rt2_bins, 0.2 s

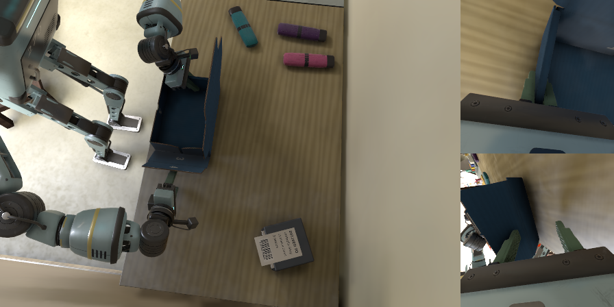R 547 -317 52, -7 83 -56, 4 -56 -83, 66. L 526 23 23, 48 5 -88, 9 -100 -1, 9. Base. Camera 757 -501 986, -7 31 -95, 98 21 0

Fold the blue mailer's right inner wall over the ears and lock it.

0 127 128 128 129 128 128 102 128 128 128 128 128 128 239 128 128 128
